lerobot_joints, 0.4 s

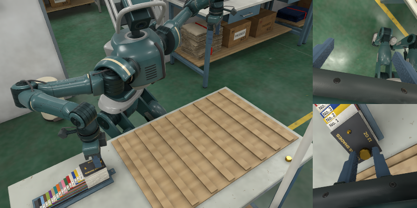R joints 81 134 -71 132 -78 95 -40, 152 -491 899, 0 -1 -100, -64 77 -1, 29. L joints 171 83 -133 125 -61 115 -135, 273 359 1014, 0 1 -100, 1 -100 -1, 110. Torso joints 261. Base. Camera 615 -836 1570, -40 66 -63, 88 48 -6
{"right_j1.pos": 80.8, "right_j2.pos": 133.7, "right_j3.pos": -70.6, "right_j4.pos": 131.6, "right_j5.pos": -77.6, "right_j6.pos": 95.2, "right_j7.pos": -40.3, "right_grip.pos": 26, "left_j1.pos": 170.6, "left_j2.pos": 83.2, "left_j3.pos": -133.0, "left_j4.pos": 125.1, "left_j5.pos": -61.2, "left_j6.pos": 115.4, "left_j7.pos": -134.6, "left_grip.pos": 100, "t1.pos": 261.5, "forward.pos": 0.0, "left.pos": 0.0, "turn_left.pos": 0.0}

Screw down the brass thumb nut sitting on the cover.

{"right_j1.pos": 85.1, "right_j2.pos": 132.3, "right_j3.pos": -72.2, "right_j4.pos": 131.4, "right_j5.pos": -78.6, "right_j6.pos": 98.7, "right_j7.pos": -95.5, "right_grip.pos": 26, "left_j1.pos": 170.6, "left_j2.pos": 83.1, "left_j3.pos": -133.0, "left_j4.pos": 125.1, "left_j5.pos": -61.1, "left_j6.pos": 115.3, "left_j7.pos": -134.6, "left_grip.pos": 100, "t1.pos": 261.2, "forward.pos": 0.0, "left.pos": 0.1, "turn_left.pos": 0.0}
